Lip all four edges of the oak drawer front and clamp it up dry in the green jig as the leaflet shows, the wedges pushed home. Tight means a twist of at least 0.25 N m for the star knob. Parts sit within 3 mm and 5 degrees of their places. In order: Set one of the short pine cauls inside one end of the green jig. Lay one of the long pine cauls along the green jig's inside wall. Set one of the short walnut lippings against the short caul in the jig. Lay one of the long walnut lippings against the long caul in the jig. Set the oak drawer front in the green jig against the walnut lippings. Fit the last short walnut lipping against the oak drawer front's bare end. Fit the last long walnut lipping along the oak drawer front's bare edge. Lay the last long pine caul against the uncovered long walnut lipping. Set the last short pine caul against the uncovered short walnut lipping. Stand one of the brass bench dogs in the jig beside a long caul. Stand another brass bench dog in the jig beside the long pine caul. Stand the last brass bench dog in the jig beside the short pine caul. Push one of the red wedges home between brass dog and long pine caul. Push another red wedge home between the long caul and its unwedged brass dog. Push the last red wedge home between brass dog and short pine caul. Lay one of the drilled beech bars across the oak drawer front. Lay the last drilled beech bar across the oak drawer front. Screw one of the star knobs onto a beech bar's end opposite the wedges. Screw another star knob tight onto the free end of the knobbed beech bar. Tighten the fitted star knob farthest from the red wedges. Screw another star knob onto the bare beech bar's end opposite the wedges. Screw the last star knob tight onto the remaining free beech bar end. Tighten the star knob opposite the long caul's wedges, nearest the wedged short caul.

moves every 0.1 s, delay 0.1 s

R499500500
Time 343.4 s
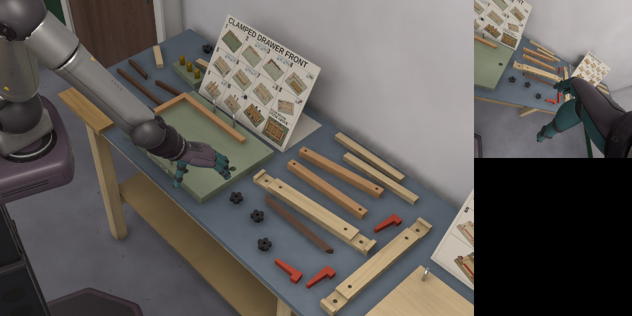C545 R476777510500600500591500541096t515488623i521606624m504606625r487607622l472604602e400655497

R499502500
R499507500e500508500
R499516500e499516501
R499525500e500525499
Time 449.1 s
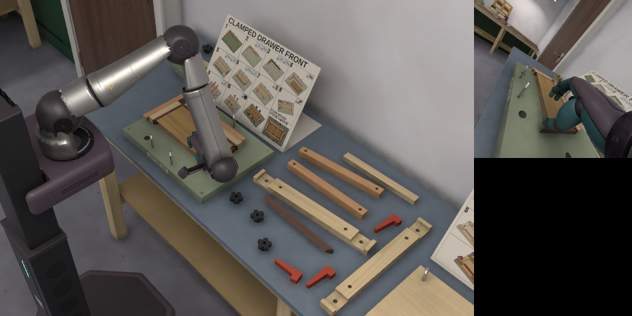C545 R468837589482587547469450581046t515516625i524577626m506577626r490540566l478539559e463731579

R499516499
R499513500
R499509500
R499504500
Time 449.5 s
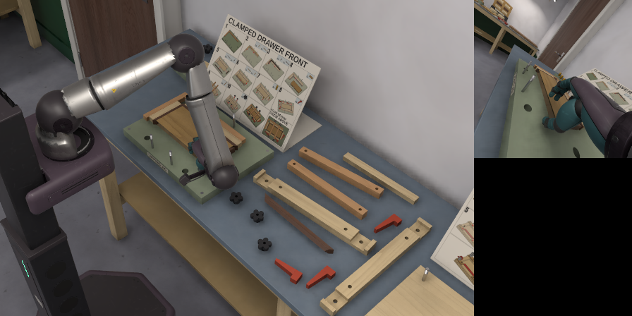C545 R468843589481586547469449580046t515516625i524577626m506577626r490540566l478539559e465736578

R499501499
hold
hold
R500500500
R501500501
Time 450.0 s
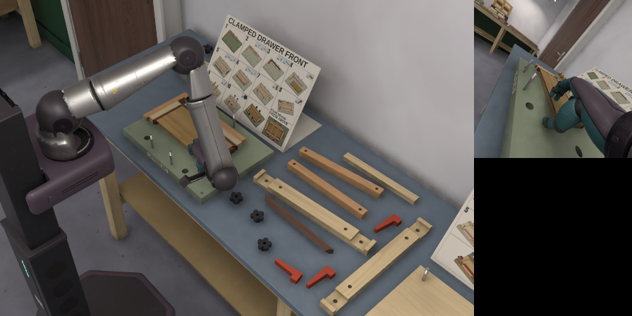C545 R468844589481586547469449580046t515516625i524577626m506577626r490540566l478539559e466737578

R502500502
R503499503
R503499503
R503499503
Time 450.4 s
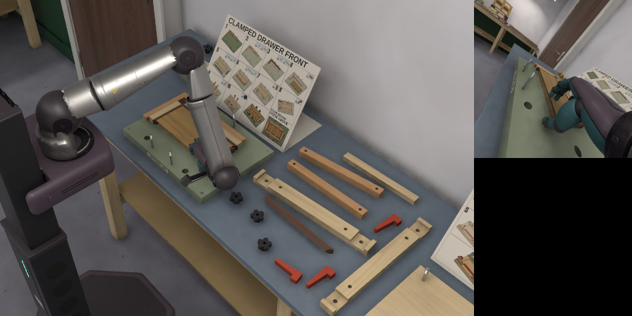C545 R469844590481586547469449581046t515516625i524577626m506577626r490540566l478539559e466737578

R502500502
hold
hold
R499499500
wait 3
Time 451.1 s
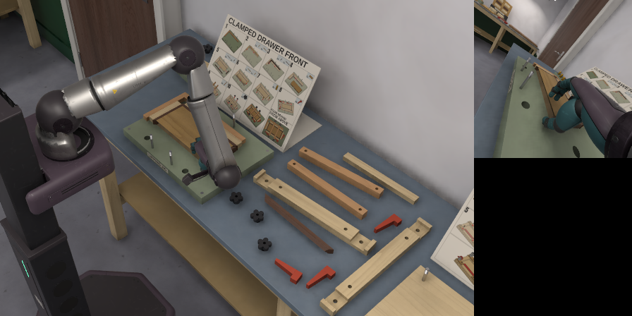C545 R470844591481586547469449581046t515516625i524577626m506577626r490540566l478539559e466737578

R498500498
R497500497
R496500497
R497499498
hold
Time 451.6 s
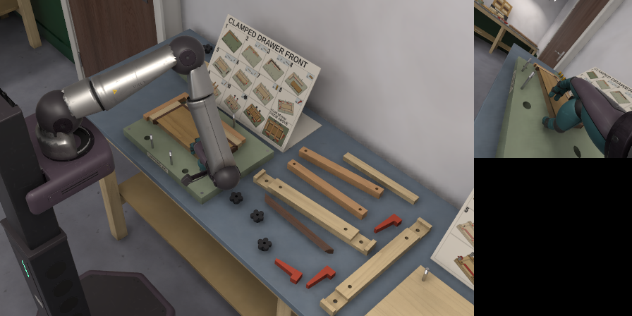C545 R469844590481586547469449580046t515517625i524577626m506577626r490540566l478539559e466737578

hold
R501500501
R503500502
R504500504
R504499504
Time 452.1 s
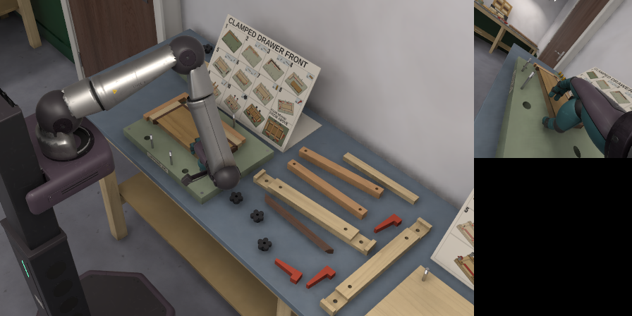C545 R469844590481586547469449580046t515516625i524577626m506577626r490540566l478539559e466737578

hold
hold
R498499498
R496499497
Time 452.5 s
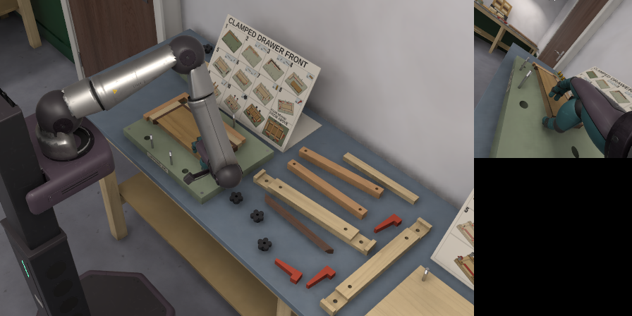C545 R471844591481586547469449580046t515516625i524577626m506577626r490540566l478539559e466737578

R496500497
hold
hold
hold
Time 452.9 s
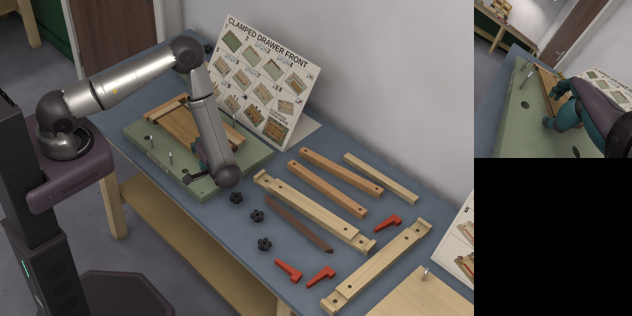C545 R470844591481586547469449580046t515516625i524577626m506577626r490540566l478539559e466737578

R498489498t500507500i500494500m500494500
R499480498499502499500
R504476499496509498500t500506500i500494500m500494500
R510480501492518498500t500501500i500498500m500499500
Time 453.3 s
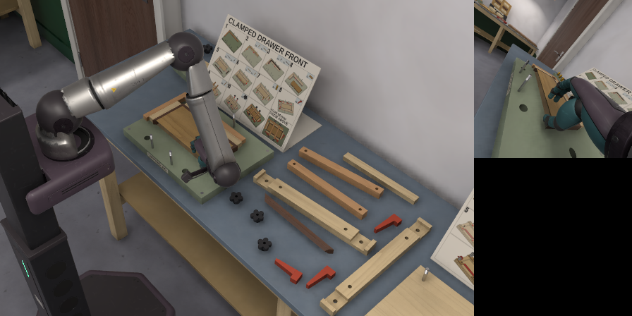C545 R470841590483587547470450581035t515522625i524572626m506572626r490540566l478539559e465735578

R514487502489526498500t500505499i499496499m500497499r500500499l501500499
R516493502488529498500t500503500i500497500r499500500l501500500
R517497502488530499500t500503499i500497499m500497499
R517498502488528500500t500499500i500501500m501500500
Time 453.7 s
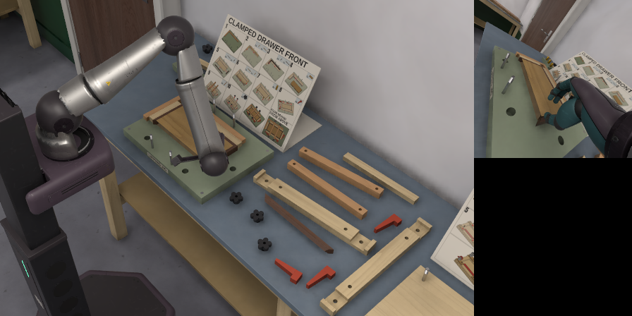C545 R475837591497592538495462592027t515526624i524568625m506569625r490540566l479539559e460724580

R514498502490524501500t500499500i500501500m500499500
R511498502492518501500e485487513
R506499501495511500500
hold
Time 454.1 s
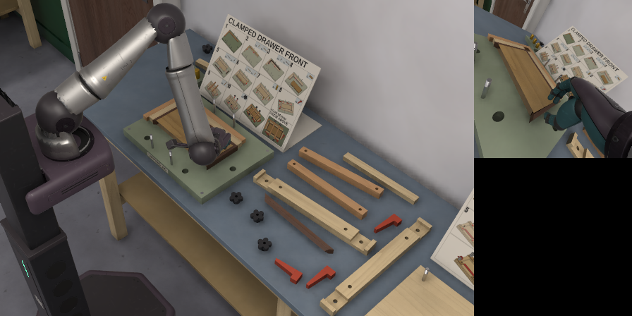C545 R481836591505596527521473594028t515526624i524568625m506568625r490540566l479539559e454717583

hold
hold
B500499500
B500494500
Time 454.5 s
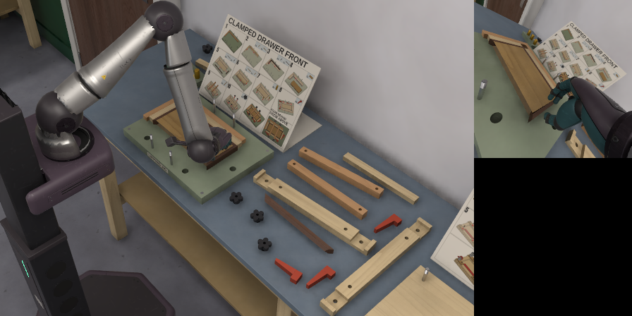C545 R481837591506597525523474594028t515525624i524568625m506567625r490540566l479539559e453716585

B500484500
B500471500
B500459500
B500450501
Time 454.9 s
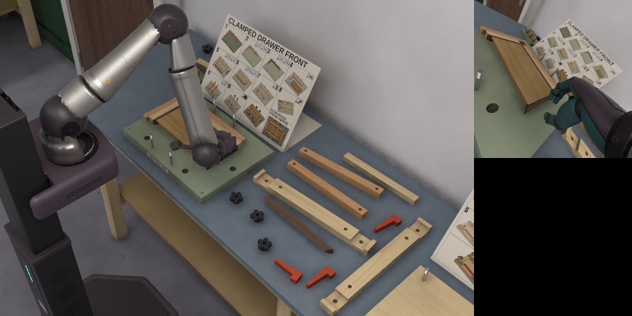C545 R486836585506597525523474594028t515525624i524568625m506567625r490540566l479539559e457717580

B500443501
B500438501
B499435500
B499434500
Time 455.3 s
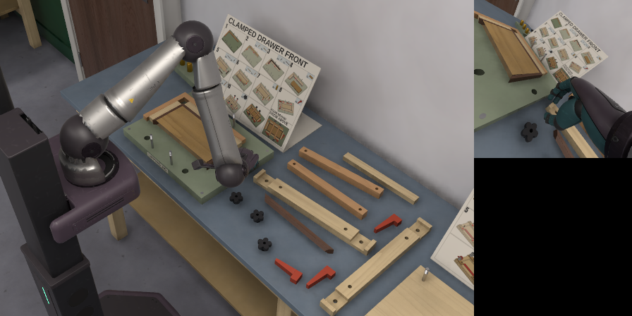C545 R503836566506597525523474594028t515525624i524568625m506567625r490540566l479539559e472717562

B500435500
B500439501
B500445501
B500453501
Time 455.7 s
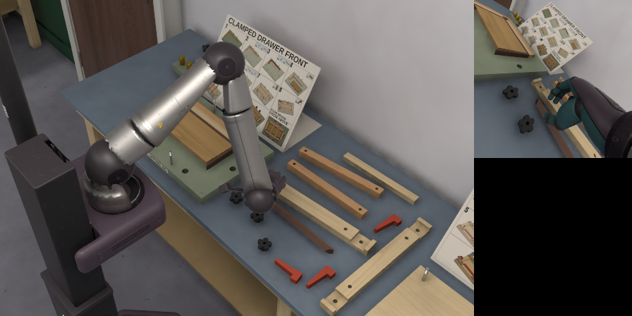C545 R521837545506597526523474594028t515525624i524568625m506567625r490540566l479539559e490716541

B500463500
B500474500
B500485500
hold
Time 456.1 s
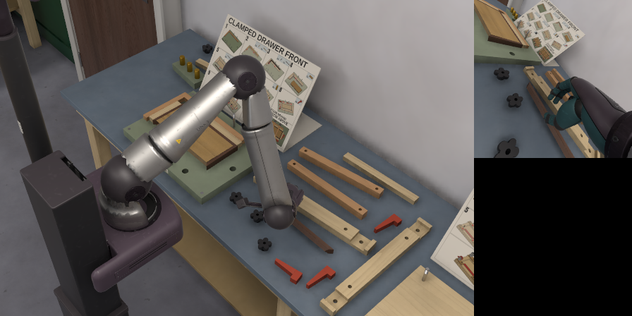C545 R530837534506596526523474594028t515525624i524568625m506567625r490540566l479539559e501716529

hold
hold
hold
hold
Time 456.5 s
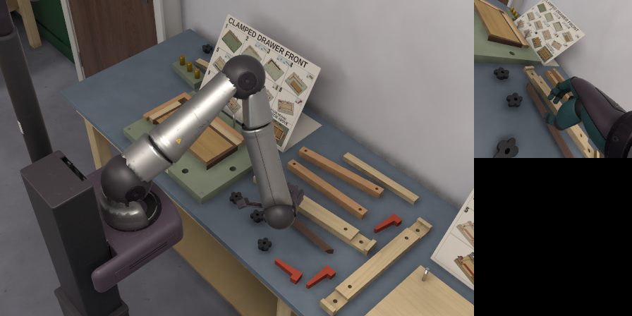C545 R530836535506597525522474594028t515525624i524568625m506567625r490540566l479539559e502716528

hold
hold
hold
R503503501497507501500
R507507502494514502500
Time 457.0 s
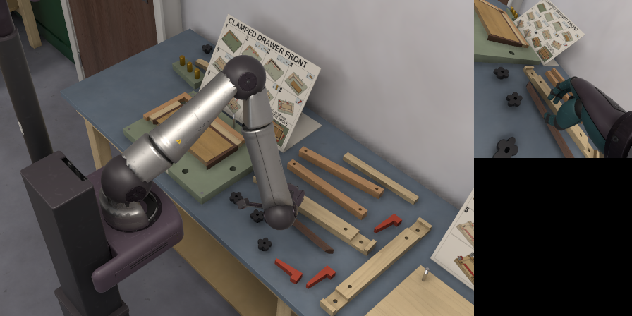C545 R530836534506597525522474594028t515525624i524568625m506567625r490540566l479539559e502717528

R512512505491522503500
R515516505489528505500
R518518506488532506500
R518518506489532507500
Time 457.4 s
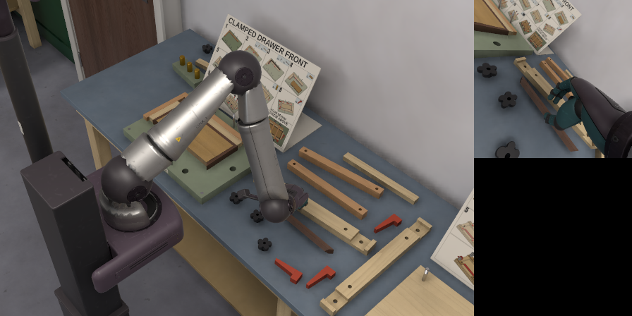C545 R534840535507599515544483588028t515525624i524568625m506567625r490540566l479539559e499715532

R516515505491528507500
R512511504493522506500
R507506501495513503500
hold
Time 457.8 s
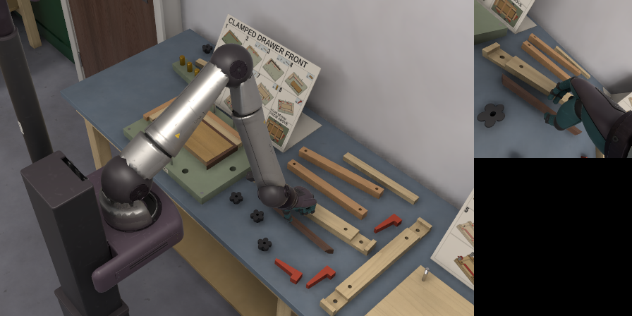C545 R540846537501600502572498570028t515525624i524568625m506567625r490540566l479539559e495715538

hold
R500500499500500500500
hold
hold
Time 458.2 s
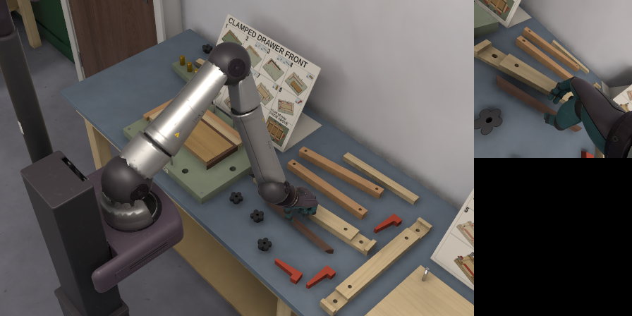C545 R541847537500600500575500566028t515525624i524568625m506567625r490540566l479539559e494715539

R499508499
R499517499
R499524499e509525510
R499523499
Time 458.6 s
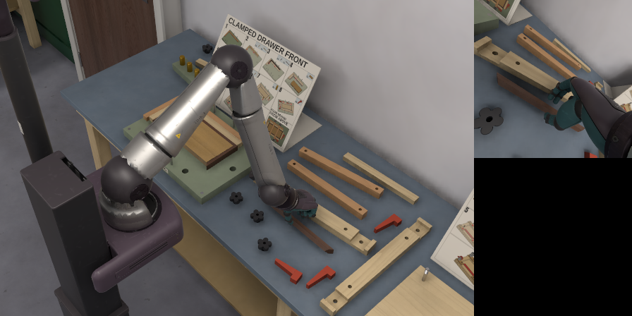C545 R541850537500600500575500566028t515525624i524568625m506567625r490540566l479539559e495718539

R499515499
hold
hold
R500500500
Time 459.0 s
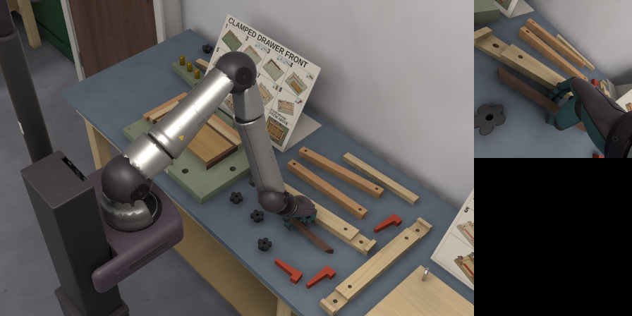C545 R541856537500600500575500566028t515525624i524568625m506567625r490540566l479539559e497724542

hold
Rt500504500i500496500m500496500
R499500499
R499501499t500504500i500495500m500496500
R499502499t500504500i500495500m500496500
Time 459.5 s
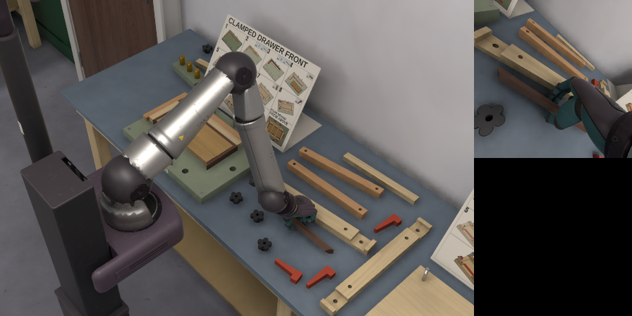C545 R541856537500600500575500566022t515528624i524565625m506565625r490540566l479539559e498724542

Ri500495500m500496500
Rt500504500i500495500m500496500
Rt499500500i500495500m500496500
Rt500503499i500499499m500500499
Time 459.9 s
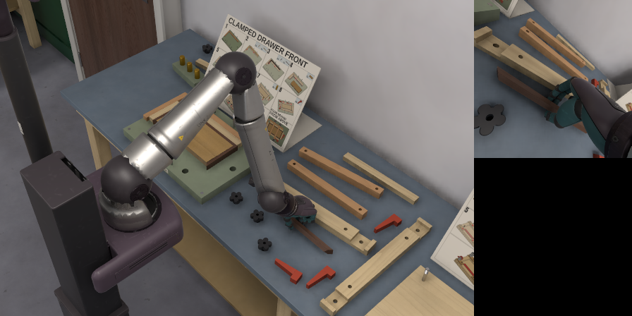C545 R541856537500600500575500566016t515530625i524560626m506560625r490540566l479539559e498724542

Rt500508498i499498499m500499499r500500498l500500499
Rt501512497i499497499m500498499r500500497l500500497
Ri499496499m500496499l501500497
Ri499495498m500495498r500500497
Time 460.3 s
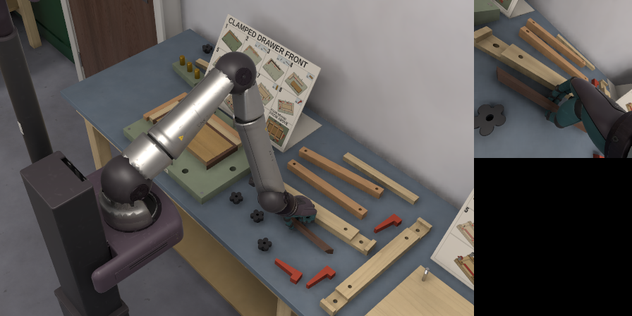C545 R541856537500600500575500566014t515531624i524560625m506560625r490540564l479539557e498724542

Rr500500497l501501498
Rl500500498
Rr500500497l500500498
Rl500500498
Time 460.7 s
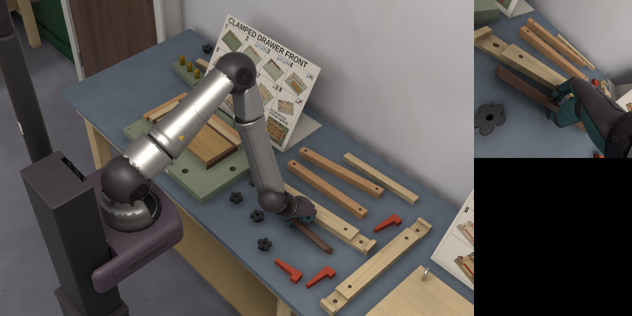C545 R540856537500600500575500566009t515534624i523557624m506558624r490540561l479540555e498724542

R500499499r500501497l500501498
R500488500l500501498
R500473500
R498457501500498500500r500501498l500501499
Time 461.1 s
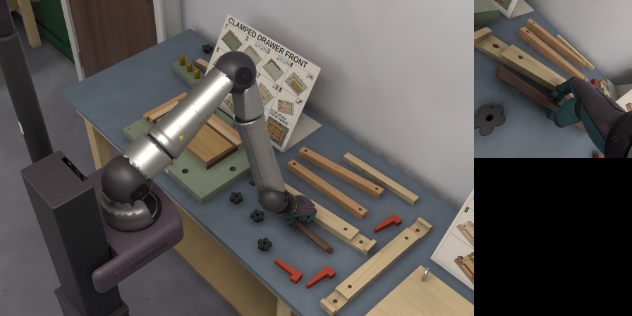C545 R541854537500600500575500566009t515534623i523558624m506558624r490541558l478541552e497724542

R494448503500495500500e476452483
R488445507500488500500e472451480
R481447513500481500500t500507498r500502499e470453479
R473457518500473500500e474463481
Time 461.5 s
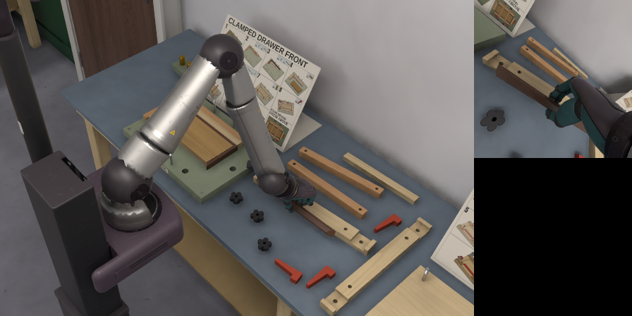C545 R538837539500600500569500572009t515534623i523558624m506558624r490542556l478541551e490708536

R466469523500467500500e479474487
R462483526500463501500e487487495
R461493527500461501500e492496502
R461500528500460501500
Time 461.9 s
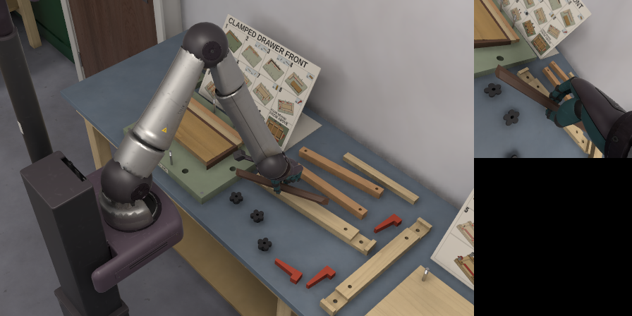C545 R527827547500600500537500593009t515534623i523558624m506558624r490543556l478541551e482698531

R461503528501460501500
R461504528501460501500
R461504527500461500500
R461504527500461500500
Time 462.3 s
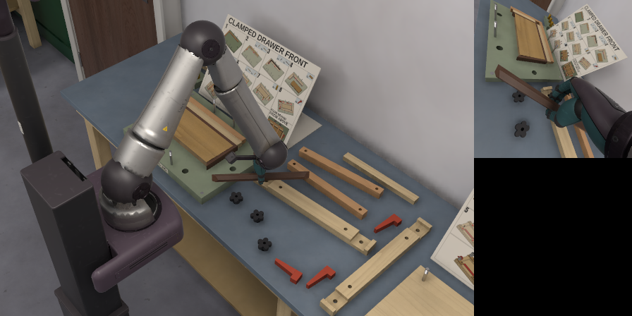C545 R514828557500600500489500599009t515534623i523558624m506558624r490543556l478541551e480698534

R461504527500461500500
R461504527500461501500
R461504527500461501500
R461504527500461501500
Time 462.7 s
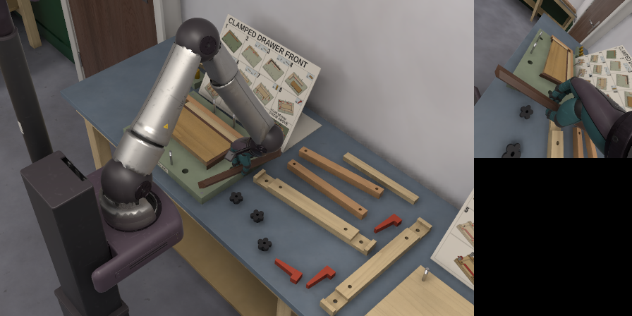C545 R500830567500600499445501583009t515534623i523558624m506558624r490543556l478541551e477701540

R461503527501461500500
R461503527501461500500
R462503527500461500500
R462504528500461500500
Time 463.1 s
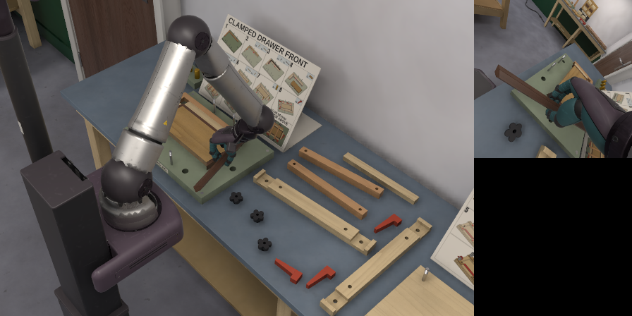C545 R487831577500600500413500549009t515534623i523558624m506558624r490543556l478541551e472704548

R462504528500461500500
R461503527500461501500
R461503527500461501500
R461503527500461500500
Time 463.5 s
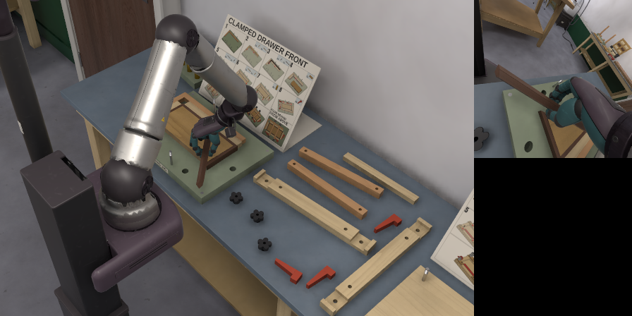C545 R473832587500600500400500504009t515534623i523558624m506558624r490543556l478541551e464708556

R461504527500461500500
R461504527500461500500
R462504527500461500500e465522522
R462505527500461500500e453527523
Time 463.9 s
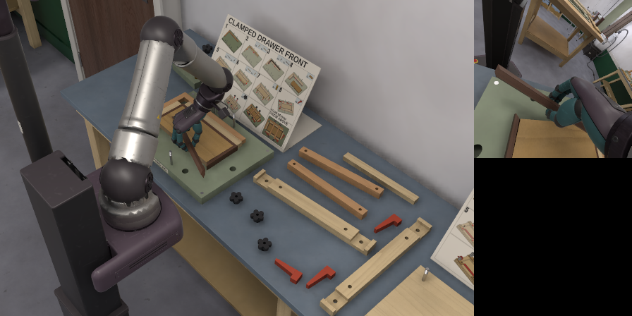C545 R460834597500600500409500458009t515534623i523558624m506558624r490543556l478541551e454714564

R463507525500463500500e444531522
R469513520500470500500e449533519
R478517514501479500500e466529514
R489515507501488500500
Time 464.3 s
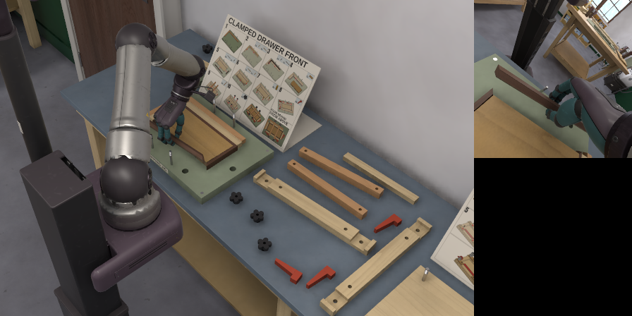C545 R448837605500600499434500425009t515534623i523558624m506558624r490543556l478541551e437724571

R496508502
hold
hold
R501509499t500507498i500498500m500497499
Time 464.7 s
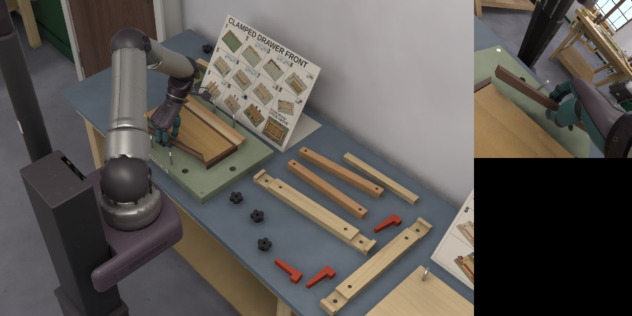C545 R446841607500600500440500420009t515534623i523558624m506558624r490543556l478541551e433729573

R502518499500501500500
R503522500
R504519501
R503511501
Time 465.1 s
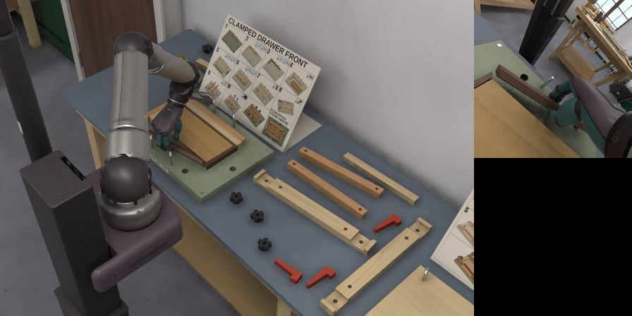C545 R447846607500600500440500420009t515535623i524558625m506558624r490543556l478541551e434732575

hold
hold
hold
Rt500505499
Rt500502500i500499500m500499500
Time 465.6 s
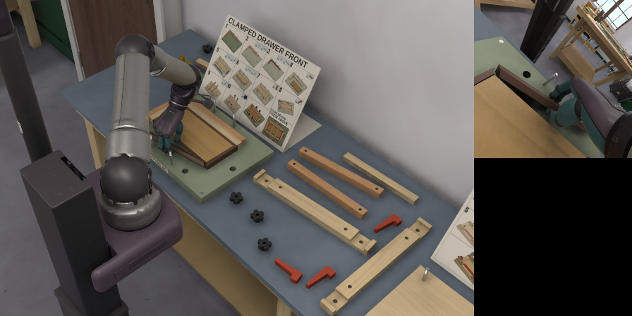C545 R447848608500600500439500420009t515535623i524558625m506558624r490543556l478541551e434735576

Rt500499500i500501500m500501500
Rt500497500i500504500m500503500
Rt500495500i500506500m500505500
Rt500492500i500509500m500508500r500498504l500499501
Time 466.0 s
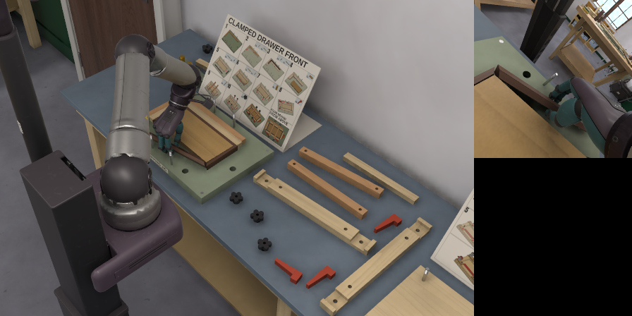C545 R447848608500600500440500420012t515533624i524559625m506560625r490543556l478541551e434735576

Rt500492500l501498506
Ri500504500r500498507
Rt500498500i500501500r500500504l500500502
Rm500500501r500500503l500500502
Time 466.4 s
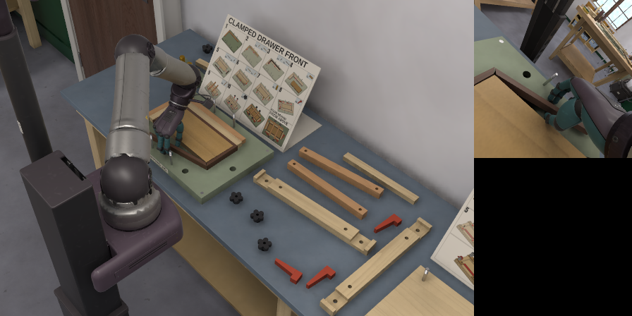C545 R447848608500600500440500420028t515525624i524568625m506568625r490541561l479539556e434735576

Rt500499501r500500502
Rr500500502
R500499498501500499500r500500502l501500502
R500498496508500495500
R500497492515500489500r500499501
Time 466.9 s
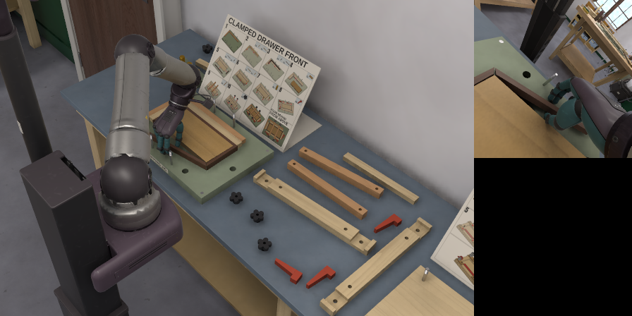C545 R447848607500600500439500420029t515524624i524568625m506568626r490541565l478539558e434735575

R501495490520500485500t500501500
R501495488522500483500t500502500m500501500
R502495488522500483500
R501495489521500484500
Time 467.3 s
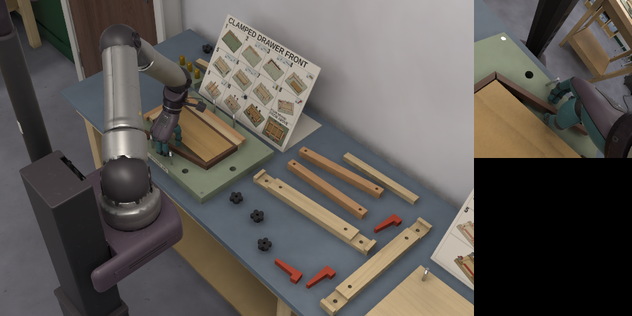C545 R448847606515597520441525423028t515525625i523567625m506567625r490540566l479539559e426723570

R502496492515500488500
R502497497
R504499502503502498500
R505500506501504500500
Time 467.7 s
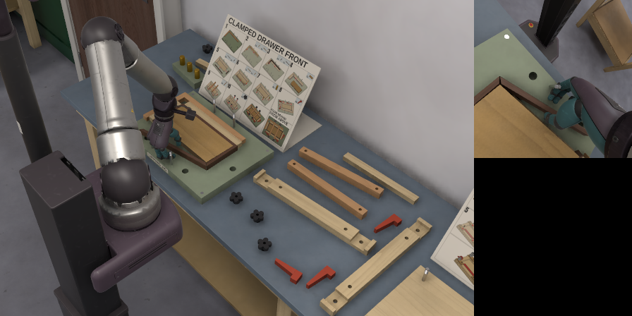C545 R449846604529588538447548430027t515526625i524568625m506568625r490540566l479539559e419715564

R507500507500506500500
R507500507500507500500
R507499508500507500500
R507499508500507500500
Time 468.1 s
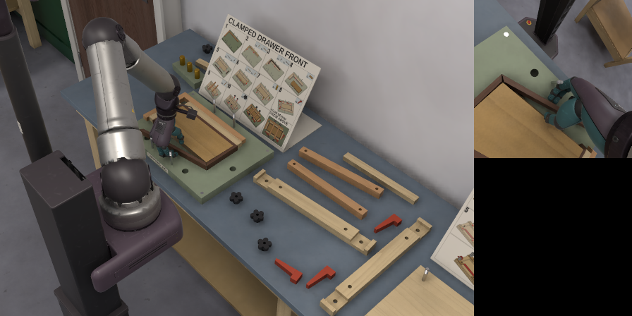C545 R451846606532587537443549434027t515526625i524568625m506568625r490540566l479539559e419716565

R507499508500507500500
R507500508500507500500
R507500507500506500500
R506499507500506500500
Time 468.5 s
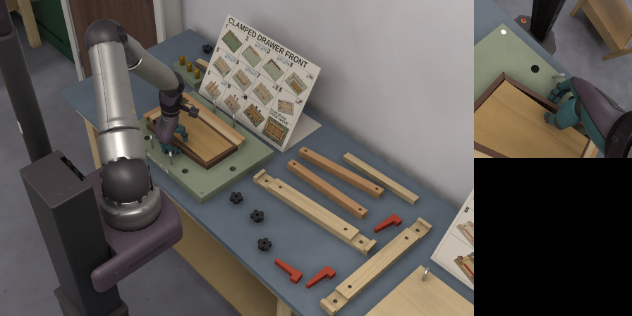C545 R454846609535588534438548439027t515526625i524568625m506568625r490540566l479539559e420718567

R505499505
R502499502
R499500497m500499500
R496499495
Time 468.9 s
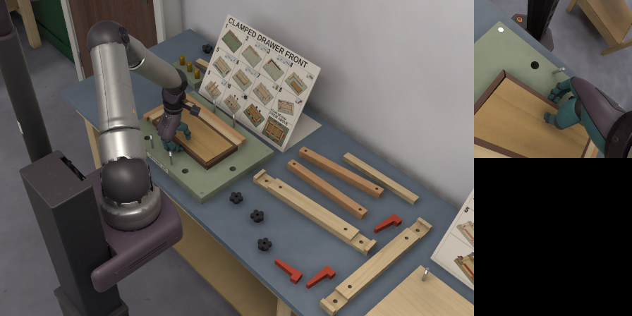C545 R456846612536588532434548442028t515526625i524569625m506569625r490540566l479539559e421720568

hold
hold
R499499498
hold
